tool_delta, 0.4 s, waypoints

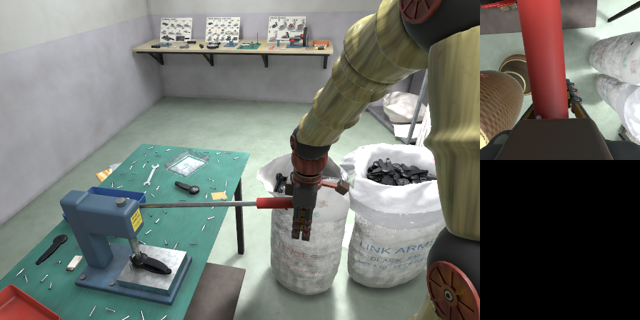R 138 582 580, 1 100 8, 26 -8 96, 18. Base. Camera 1532, -2 53 85, 100 4 0

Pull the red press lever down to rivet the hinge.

R501502501500500500500 B500500500
